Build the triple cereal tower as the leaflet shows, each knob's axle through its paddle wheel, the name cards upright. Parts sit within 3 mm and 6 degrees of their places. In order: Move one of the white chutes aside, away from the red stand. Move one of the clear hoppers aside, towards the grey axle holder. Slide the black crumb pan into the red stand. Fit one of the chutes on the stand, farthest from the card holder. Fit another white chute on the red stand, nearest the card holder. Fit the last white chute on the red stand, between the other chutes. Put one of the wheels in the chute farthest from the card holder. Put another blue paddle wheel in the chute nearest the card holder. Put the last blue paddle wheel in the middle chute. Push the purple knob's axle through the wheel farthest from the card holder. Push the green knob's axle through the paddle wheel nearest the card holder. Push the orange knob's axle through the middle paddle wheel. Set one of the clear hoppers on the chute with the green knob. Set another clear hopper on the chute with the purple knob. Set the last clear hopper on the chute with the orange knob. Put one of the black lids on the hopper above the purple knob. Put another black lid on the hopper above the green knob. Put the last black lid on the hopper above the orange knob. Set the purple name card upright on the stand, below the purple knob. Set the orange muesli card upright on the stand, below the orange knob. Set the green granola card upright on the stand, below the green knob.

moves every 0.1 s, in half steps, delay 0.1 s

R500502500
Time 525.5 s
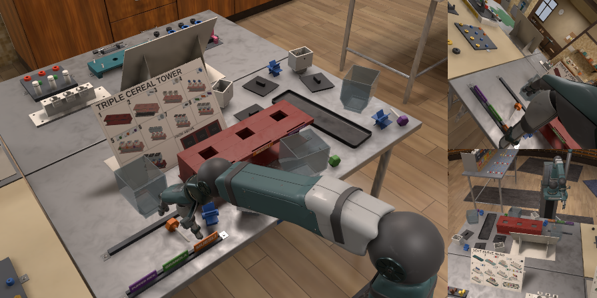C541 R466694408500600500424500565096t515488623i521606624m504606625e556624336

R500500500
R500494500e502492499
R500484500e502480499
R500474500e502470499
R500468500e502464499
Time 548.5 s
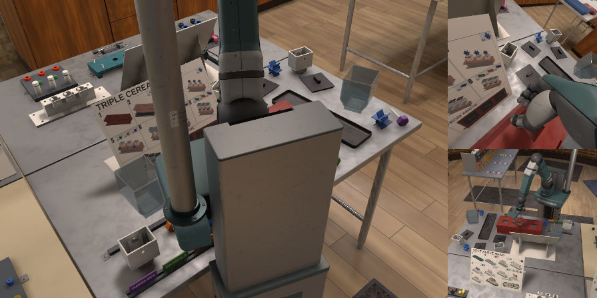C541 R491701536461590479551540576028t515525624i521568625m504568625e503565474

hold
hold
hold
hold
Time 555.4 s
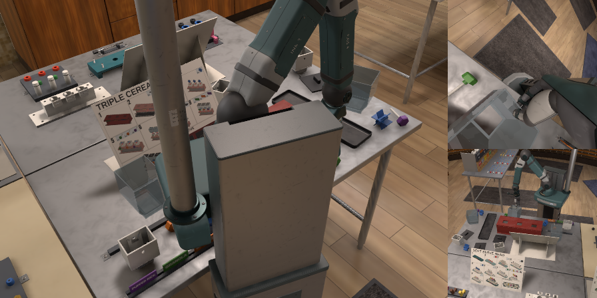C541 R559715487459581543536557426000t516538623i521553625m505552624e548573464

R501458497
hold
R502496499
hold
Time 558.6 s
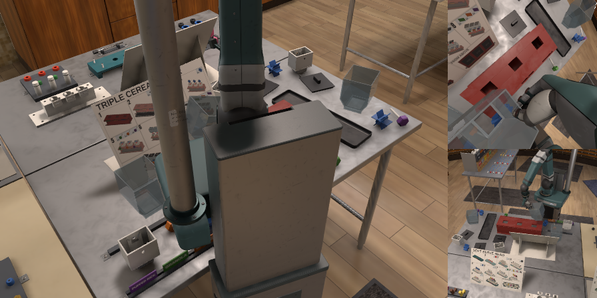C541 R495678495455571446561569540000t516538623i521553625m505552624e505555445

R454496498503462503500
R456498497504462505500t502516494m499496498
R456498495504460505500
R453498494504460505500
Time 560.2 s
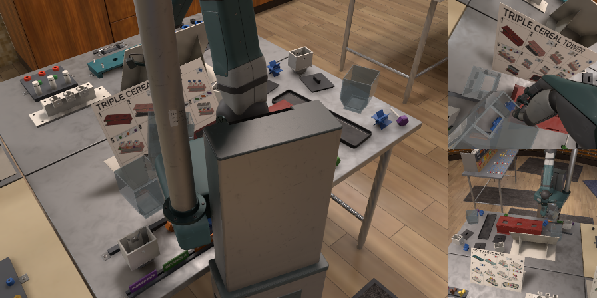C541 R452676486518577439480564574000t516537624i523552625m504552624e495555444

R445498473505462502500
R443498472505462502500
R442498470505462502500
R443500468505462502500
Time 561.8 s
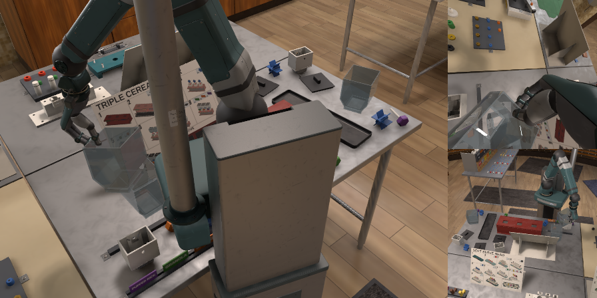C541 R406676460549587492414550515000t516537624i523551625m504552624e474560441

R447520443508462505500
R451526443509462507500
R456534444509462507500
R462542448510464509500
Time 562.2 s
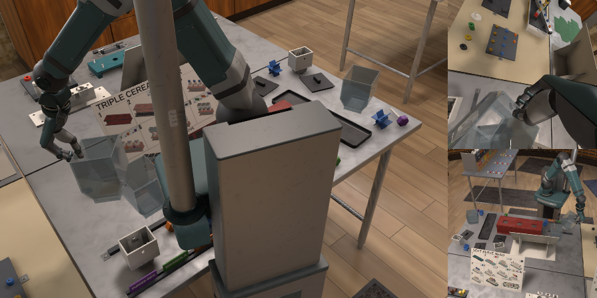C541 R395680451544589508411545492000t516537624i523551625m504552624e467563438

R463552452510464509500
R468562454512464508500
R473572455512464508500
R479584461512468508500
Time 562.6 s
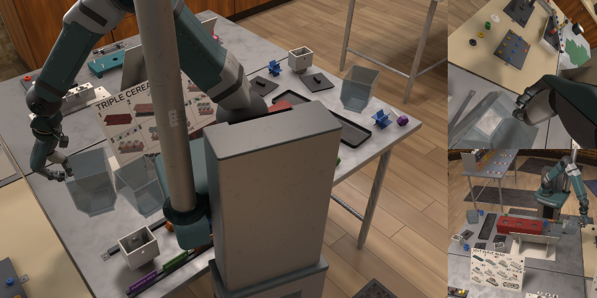C541 R388692445535591523413540471000t516537624i523551625m504552624e458568436

R485590465509474507500
R492582473508484505500
R497564480t502516494i497485493
R500534483
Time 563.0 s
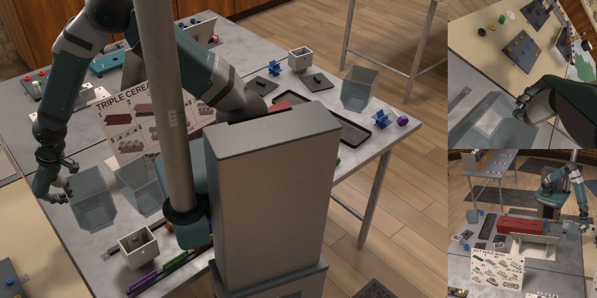C541 R384708443526591532417538458000t516537624i523551625m504552624e447576435

R502512482
hold
R503500484
Rt501518493i493487493m501495498
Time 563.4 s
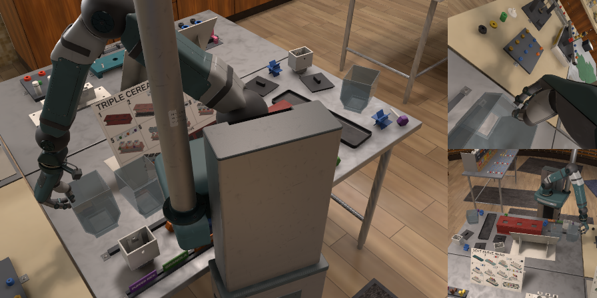C541 R385711442525591532417537458000t517536624i527549624m504552624e444579435

hold
R504502482504496500500
R507508474507488506500t504517494i501487494m500498499
R512516468509482512500
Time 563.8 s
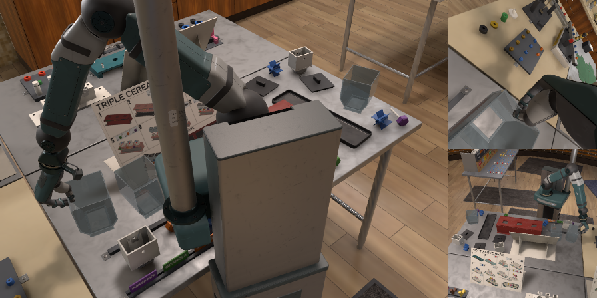C541 R385712442524591533418537457000t515537624i517551624m504550624e444579435

R516520462510476516500
R516520462512478515500t502518493i497487493
R513518465509482512500
R509518471507490508500
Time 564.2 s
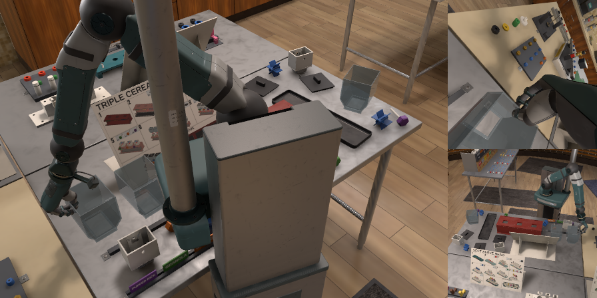C541 R387715439508591540422531446000t516537624i523550624m504551624e444579432

R504516477
R503514480
hold
hold
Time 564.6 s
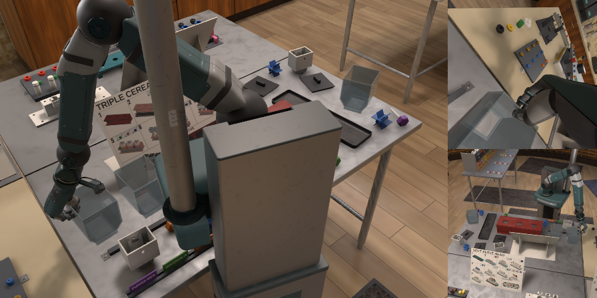C541 R387718438505591541423530444000t516537624i522550624m504552624e443580432

hold
Rt501509497i499493497m500498499
Rt500501500i500499500m500499500
Rt500498500i500502500m500502500
Rt500496500i500504500m500504500
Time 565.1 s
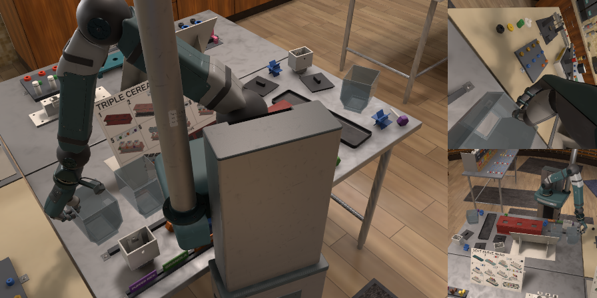C541 R387718438505591541423530444001t516535624i522551625m504552624e442581432

Rt500492500i501512500m500512500
Rt500492500i500514501m500511501
Rt500496500i499509501m500508501
hold
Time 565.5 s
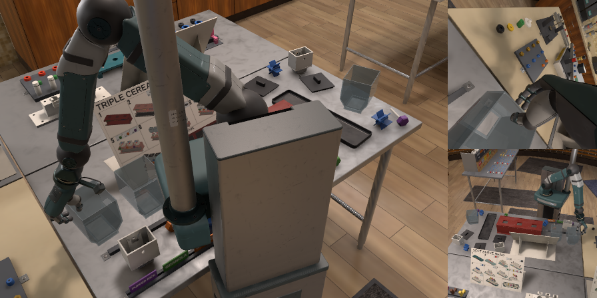C541 R387718438505591541423530444020t516528624i523564625m504563625e442581432

R501492478
R501474478
R502460478503500501500m500501500
R502454478
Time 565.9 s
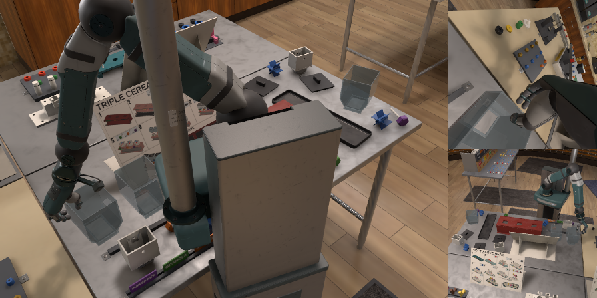C541 R387715438505591541423530444022t516528624i521565625m504565625e444579432

R501452478
R501450480
R501462480
R503480480
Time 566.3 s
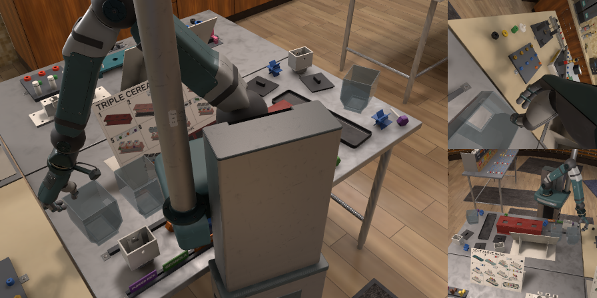C541 R387705438504591542423529443022t516528624i521565625m504565625e451573432

R501496478
hold
hold
R527496505501512497500t500502500i500499500
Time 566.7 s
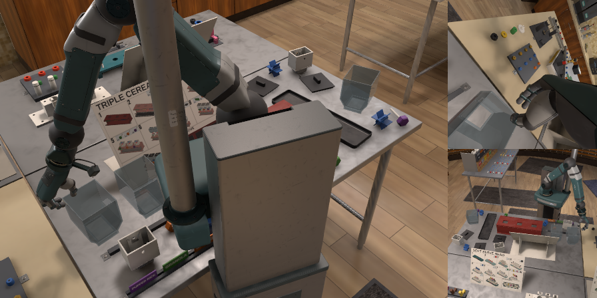C541 R387703438504591542423530443022t516528624i521565625m504565625e453571432

R552492532498526494500t500508498i499494498m501497499
R574490556495538493500t500502500i500498500m500499500
R585492569495544491500t500508498i500495499m500497499
R590494576495550491500t500499500i500501500m500500501
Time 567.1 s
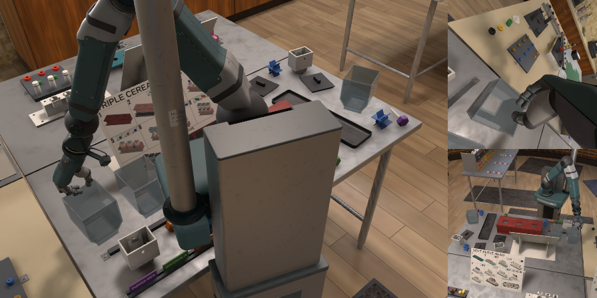C541 R399702449515592536415531458016t516532623i521562625m504564625e458568436

R592496581495552491500t500508498i500495498m500497499
R591500586495556491500t500499500i500500501m501500500
R592502588492558490500t500507498i500495499m500498499
R593504591493562492500t501512496i499491497m500496498
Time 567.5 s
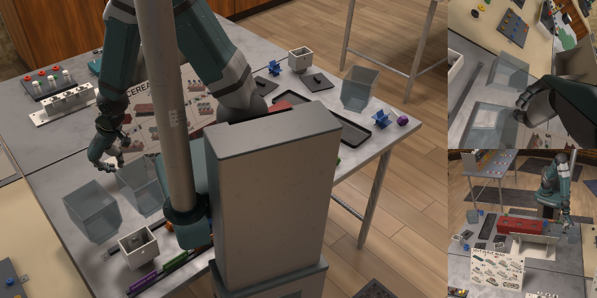C541 R418701467531593521406534489009t516536622i521559624m504562624e467564444

R594504593493564492500t500497501i500501500m500500501
R598504594493564494500t499490503i500507502
R598504594494564496500t499489504
R604506592495566498500i500504501
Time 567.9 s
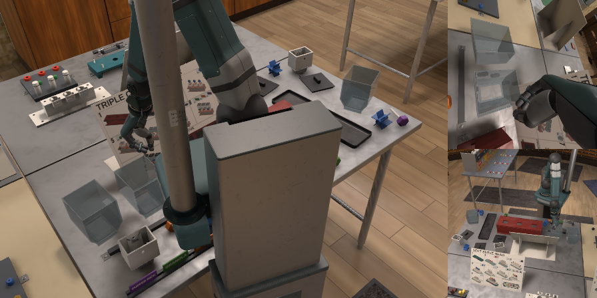C541 R438702486539592499412538528011t515535623i521560624m504562625e474562453

R608506590496566500500
R613506586498566501500
R616506583501566504500
R621506579502566506500
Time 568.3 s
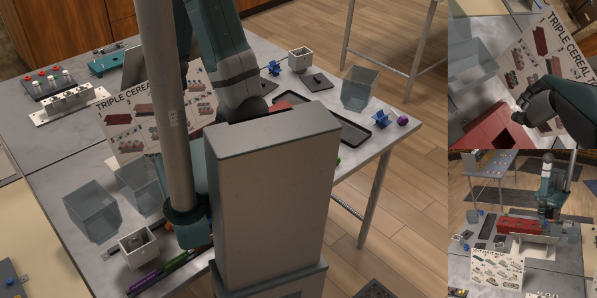C541 R459703503533592478434539564016t515531625i521562625m504562625e483562462

R626506577504564505500
R630508576507564506500
R635508572507564506500
R640508568509562507500
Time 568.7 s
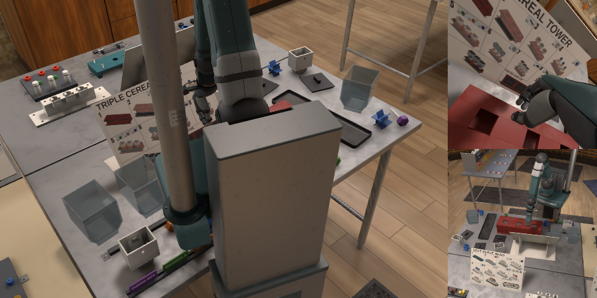C541 R481704517516593468468535588016t515531625i521562625m504562625e494563470

R641508565511560507500
R642508563513558506500
R644506560513554506500
R645506559513552506500
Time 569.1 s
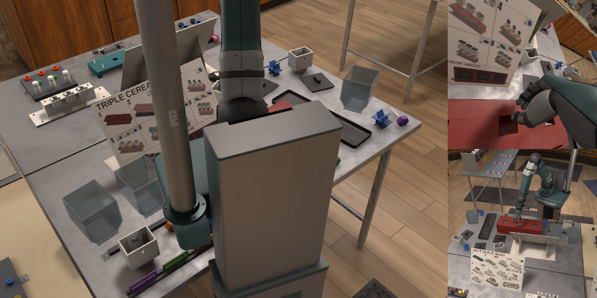C541 R505705531499596471506529596016t515531625i521562625m504562625e506566476

R645504558513550506500
R644504556513546506500
R642506554515544505500
R641514553515542505500
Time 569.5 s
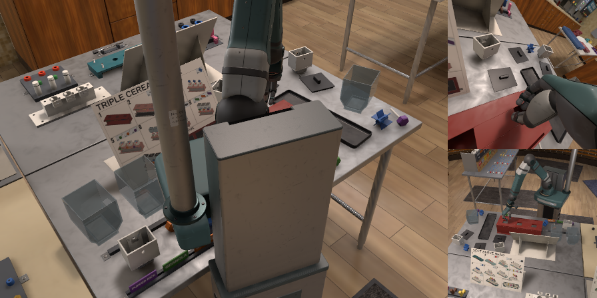C541 R530706544487597481537522590016t515531625i521562625m504562625e518570480

R641520553517540505500
R639532549517538505500
R634544545517536505500
R625562537518532504500
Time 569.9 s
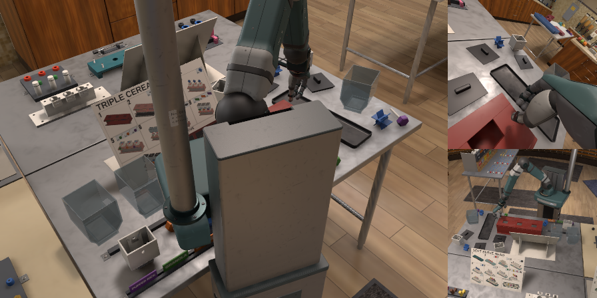C541 R554711556480598496561516578016t515531625i521562625m504562625e529579487

R611574529518528502500
R580578515513518501500
R550572503509510501500
R528546494
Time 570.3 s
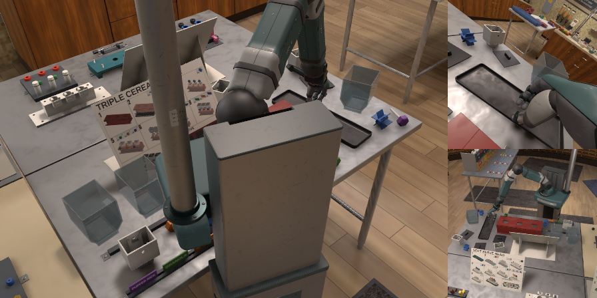C541 R570725564479597508573511567016t515531625i521562625m504562625e540593494

R518520491
hold
hold
R513524489
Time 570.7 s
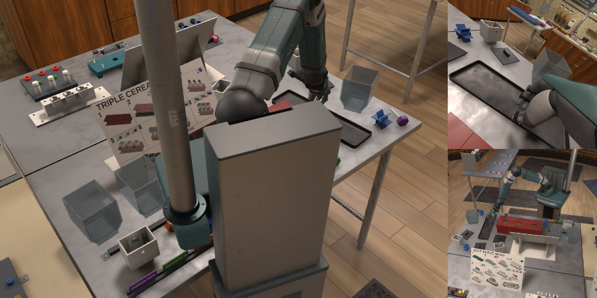C541 R571729564479597509574509566016t515531625i521562625m504562625e542598497

R511546490
R509558490
R510554492501498502500
R509544490
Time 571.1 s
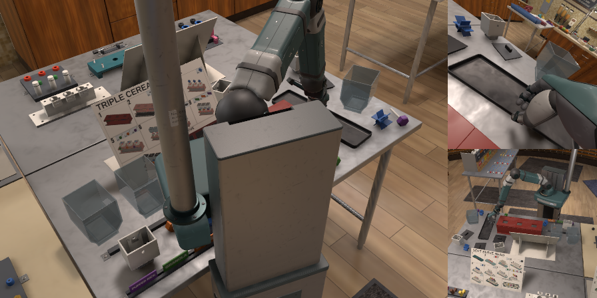C541 R571738564479597509574510566016t515531625i521562625m504562625e544604499

R511532490
R513524489
R514520491
R514514491
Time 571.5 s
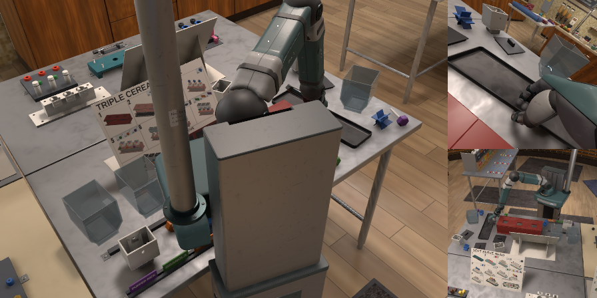C541 R570744564479597509574510567016t515531625i521562625m504562625e545610501

hold
hold
Rt500507500i500496501m500496501
hold
Rt500507500i500495500m500496501
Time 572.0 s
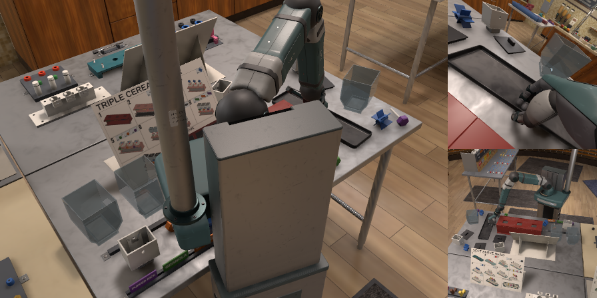C541 R571745564479597509574509567014t515532625i521561625m505560625e545611502

Rt500506499i500493499m500495500
Rt500506499i500493499m499495500
Rt500501500i500494500m499498500
Rt501507498i500497499m500499499
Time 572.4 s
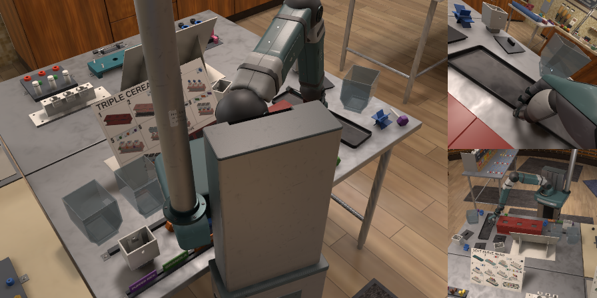C541 R571745564479597509574509567000t515539625i521554626m504554625e545611502

Rt502519492i499491495m501496497
Rt504529486i499484491m501492495
Rt504529486i499482491m500491496
R512500491m500491496
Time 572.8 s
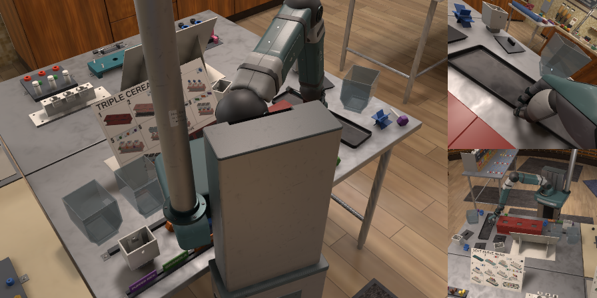C541 R570745564479597509574510567000t515541624i523553625m505554624e545612502

R512490491
R512480491
R511468490506498498500
R513464489510494492500
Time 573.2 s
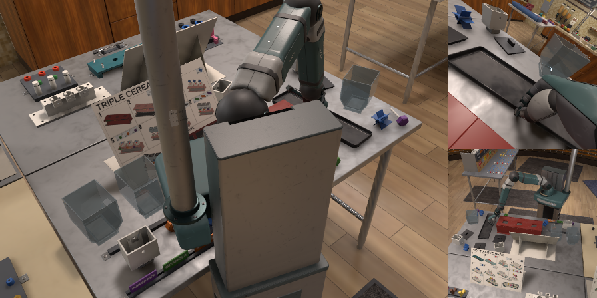C541 R570743564479597509574510567000t513541624i516553625m504554625e545610501

R512460487515492488500
R512460487518492485500
R510458488520492484500t504526487i503480490m501491495
R510456486519490482500
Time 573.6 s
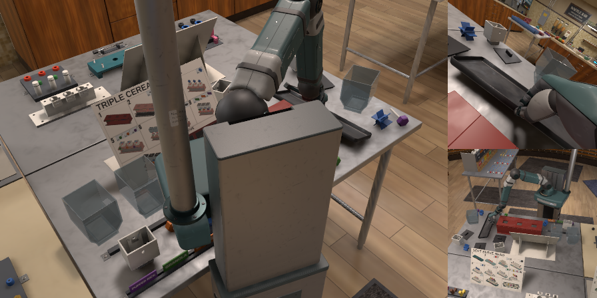C541 R570735564487598517571498570000t514543623i516555625m504554625e543604499

R510450486517492483500
R508442486516492486500t501524489
R498424490513492489500
R488408492508492493500m500488494
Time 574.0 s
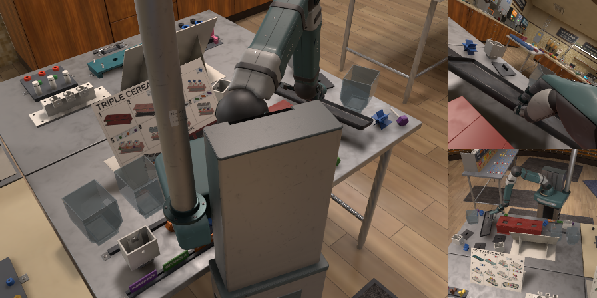C541 R570725564497596528566481572000t516544623i522555626m504556626e541597496

R478398493507492495500
R472398493506490498500
R468398495506490498500
R468396495506490498500
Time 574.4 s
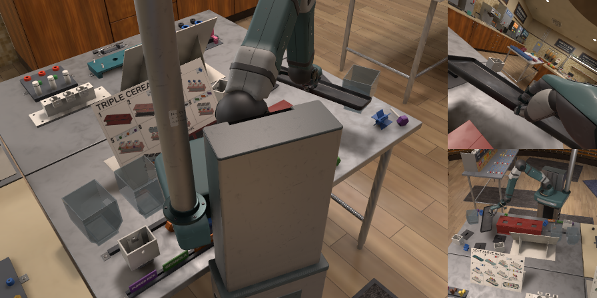C541 R563705564500595532561475575000t515543623i522555626m503555626e534582488

R468394495508490497500
R470394494508490497500
R472396493507490495500
R474398493505490496500
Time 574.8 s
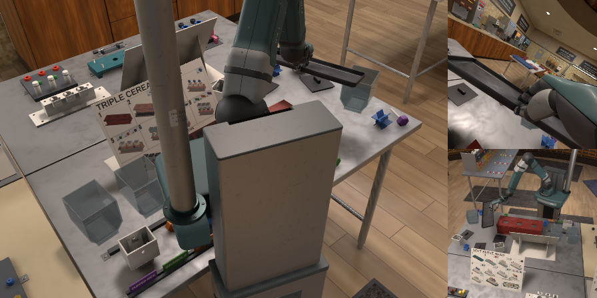C541 R554684565500593536556470577000t515543623i522555626m503555626e524569476

R478410493506490498500
R485426493504492499500
R497458492t501523489m502488493
R508484493503498501500
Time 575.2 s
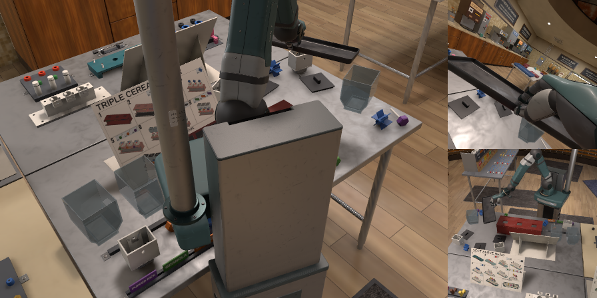C541 R547665565500592539550466579000t515543623i522555626m503555626e517560462

hold
hold
hold
B500500504
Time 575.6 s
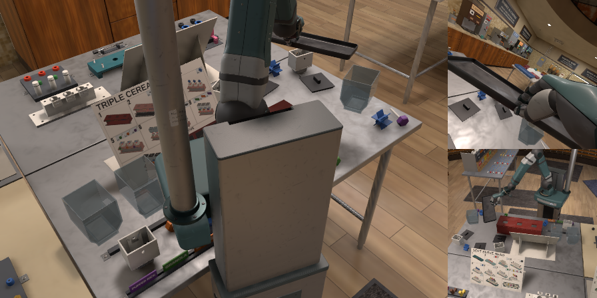C541 R546664565500592539550466580000t515543623i522555626m503555625e516559461

B499500512
R516498492502498499500 B497500521
R514498491 B496500530
B496500538
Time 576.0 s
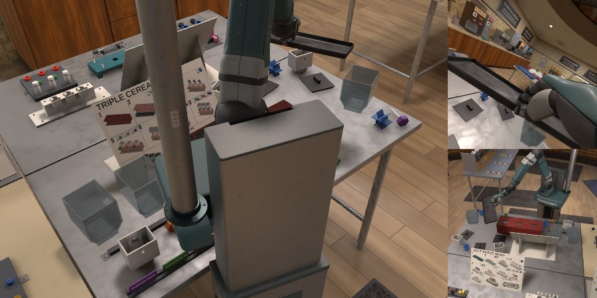C541 R542664566499592539548466581000t515543623i522555626m503555625e515559460

B495500547
R515500494 B494500554
B493500560
B493500567
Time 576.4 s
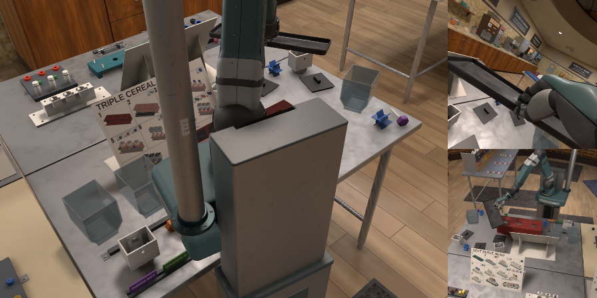C541 R524664567494592539537466586000t515543623i522555626m503555625e510559459

B492500572
Rt500523489m502487492 B491500577
R516500496 B489499585
B489499588
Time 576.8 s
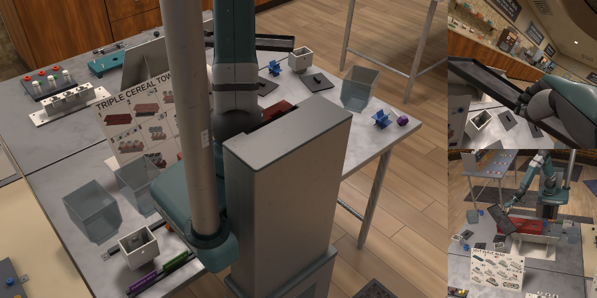C541 R495664564486592537520466592000t515543623i522555626m505555625e503560456

Rt499522489m498488493 B489499587
B489499586
B491499587
B491499588
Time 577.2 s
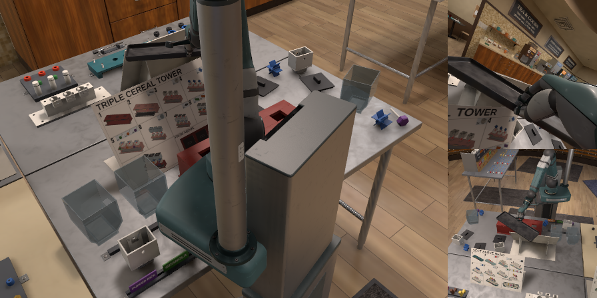C541 R461664552478592533496466594000t515543623i522555625m505555625e496560449

B491499587
B491499584
B492499581
B492499577
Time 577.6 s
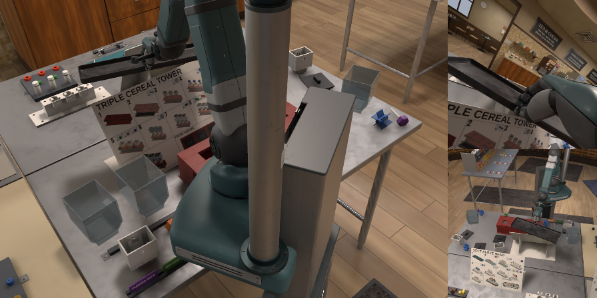C541 R432664532470592526473466590000t515543623i522555625m504555625e490560441

Rt501522490m501487493 B492499572
B492499566
B493499560
B494499552
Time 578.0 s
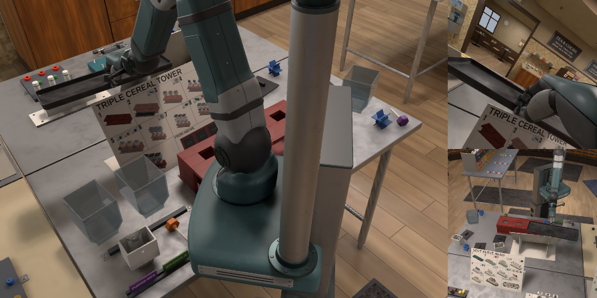C541 R410664510465592519455466582000t516543623i522555625m506555625e487560433

B494499547
R499504498 B495500539
B497500529
B499500520
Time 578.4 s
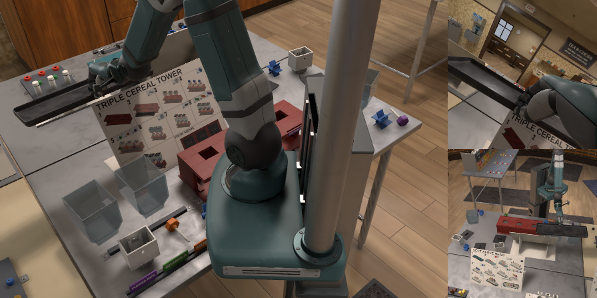C541 R402664498463592513444466576000t516543623i522555625m507555625e485560428

R511490479 B499500510
B498500503
B493500498
B485500496
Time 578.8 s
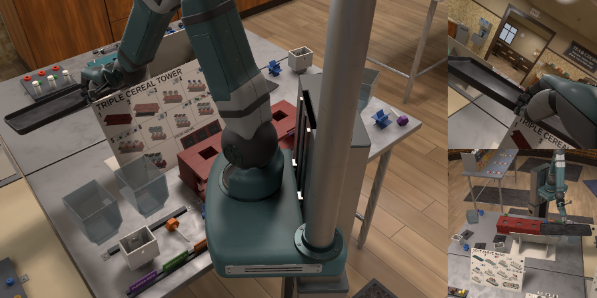C541 R400663493462592513441466573000t516543623i522555625m507555625e488558425

B475500494
B466500493
B458500491
B451500490
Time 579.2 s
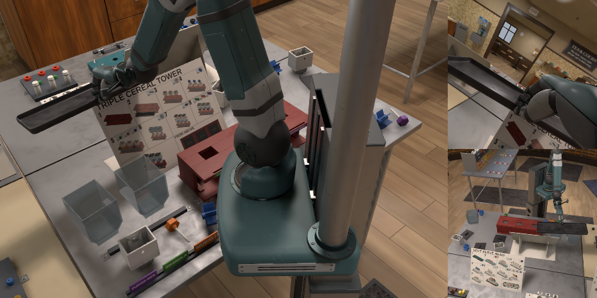C541 R410664495463592513442466574000t516543623i522555625m507555625e497558425

B444501488
B439501487
B434501488
B430501488
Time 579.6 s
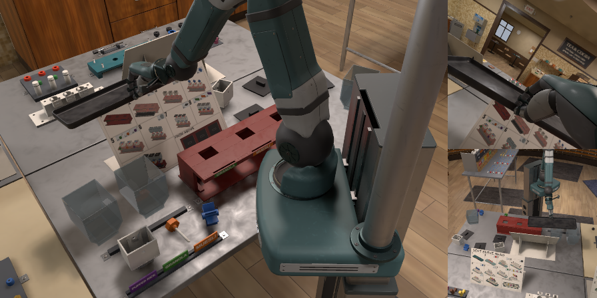C541 R435664498463592514444466576000t516543623i522555625m507555625e520558425

R494498485 B426501487
B424501485
Rt501521491m498486492 B424501486
B426501487
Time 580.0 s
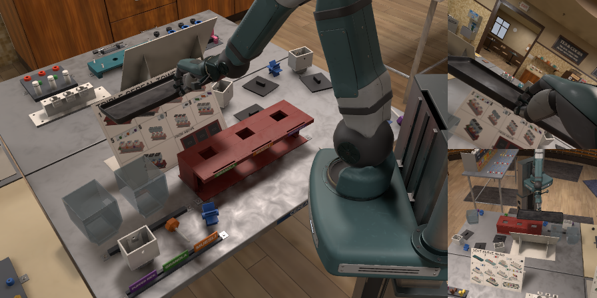C541 R468664500464592515447466578000t516543623i522555625m507555625e550559424

B427501488
B432501488
B437501488
Rt501523490i498479489m504488492 B441501489
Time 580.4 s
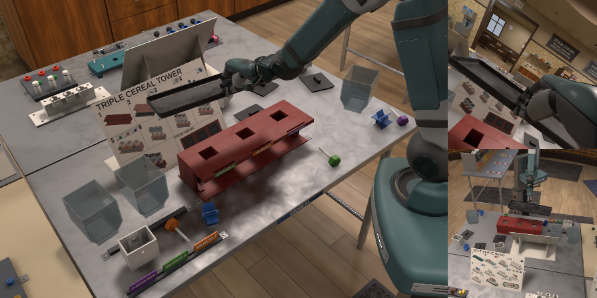C541 R499664498465592517450466580000t516542624i522555625m501553624e576561427

B446500491
B454500493
Rt499523490i499478489m500490494 B462500493
B471500492
